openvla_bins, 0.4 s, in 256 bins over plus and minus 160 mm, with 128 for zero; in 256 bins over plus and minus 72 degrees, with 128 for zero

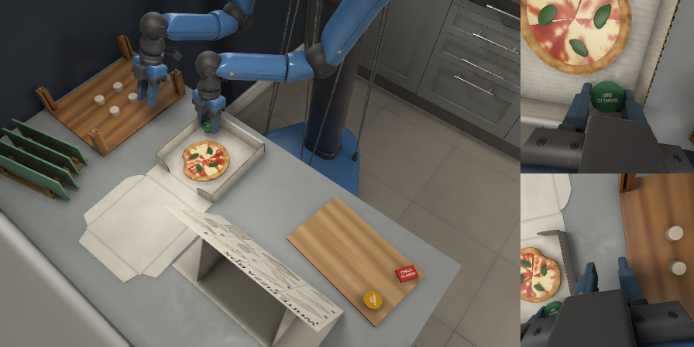R -340 -224 1320, -24 78 58, -78 -51 36, 32. L -161 -152 1386, -9 67 74, -78 -51 36, 44. Base. Camera 1109, -1 -56 -83

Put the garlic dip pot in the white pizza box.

128 128 128 128 128 128 85 128 138 143 128 128 128 112 128 128 128
